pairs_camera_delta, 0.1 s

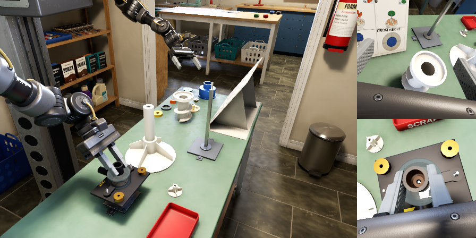R -176 143 704, 54 83 15, -47 44 -77, 29. L 53 -256 1172, 41 78 -48, -83 10 -54, 110. Base. Camera 1356, 2 -86 -51

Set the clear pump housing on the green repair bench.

R: position x=+0 y=-8 z=-5 rotation rx=+0.0 ry=+0.0 rz=-0.1 grip=-4 | L: position x=+0 y=+0 z=+0 | base forward=+0 left=+0 turn_left=+0.0
